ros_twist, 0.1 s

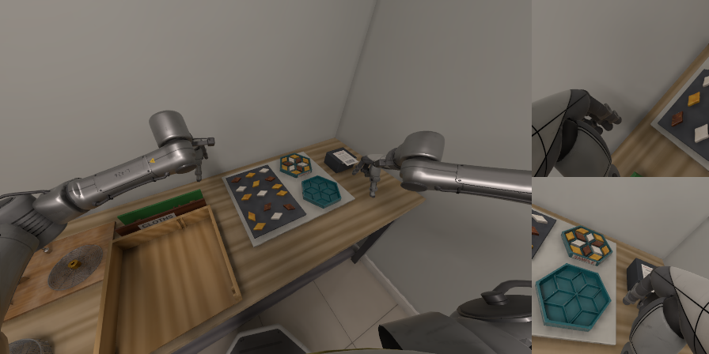R 526 -446 190, -6 5 -100, 99 -10 -6, 73, tips 9 -10 133, 17 111 135, 7 47 80, -11 43 72. L 661 125 239, 0 0 -100, -100 0 0, 104, tips 9 10 133, 25 -112 135, 6 -113 135, -11 -113 131. Camera 136 -17 657, 71 -13 -69, -17 -98 0

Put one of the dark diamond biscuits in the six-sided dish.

right_twist: {linear: {x: 0.075, y: 0.213, z: -0.137}, angular: {x: 0.01, y: 0.01, z: 0.08}}
right_gripper: {position: 0.073}
right_thumb: {thumb_x: 0.000, thumb_y: 0.000, thumb_z: 0.000}
right_index: {index_x: 0.000, index_y: 0.000, index_z: 0.000}
right_middle: {middle_x: 0.000, middle_y: 0.000, middle_z: 0.000}
right_ring: {ring_x: 0.000, ring_y: 0.000, ring_z: 0.000}
left_twist: {linear: {x: 0.000, y: -0.001, z: 0.000}, angular: {x: 0.00, y: 0.00, z: 0.00}}
left_gripper: {position: 0.104}
left_thumb: {thumb_x: 0.000, thumb_y: 0.000, thumb_z: 0.000}
left_index: {index_x: 0.000, index_y: 0.000, index_z: 0.000}
left_middle: {middle_x: 0.000, middle_y: 0.000, middle_z: 0.000}
left_ring: {ring_x: 0.000, ring_y: 0.000, ring_z: 0.000}
